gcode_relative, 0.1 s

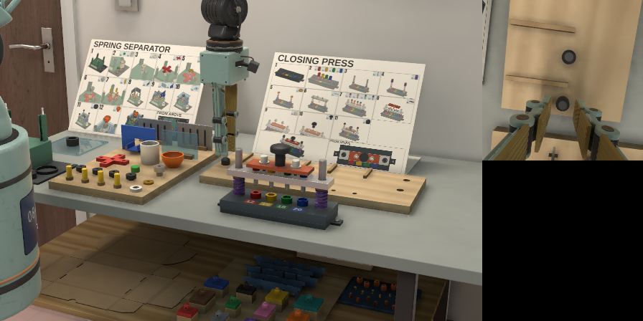R 571 335 74, 1 0 -100, -52 -85 0, 35. Base. Camera 387 -1381 579, 12 94 -30, 99 -13 0

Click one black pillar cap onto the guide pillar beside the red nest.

G91 G1 X0.0 Y0.0 Z-2.3
